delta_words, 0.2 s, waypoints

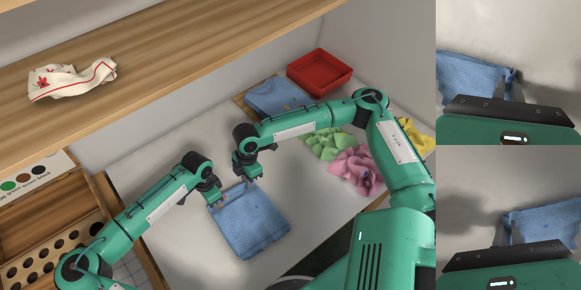R 40 917 486, 1 98 -20, 51 -18 -84, 13. L -72 918 415, 16 98 -11, -52 18 83, 13. Base. Camera 938, -5 81 58, 100 7 0

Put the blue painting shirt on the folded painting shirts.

R right 2 down 2 near 4 tipaway 0 close 7 L right 2 down 2 near 2 tipaway 0 close 8 B500500500
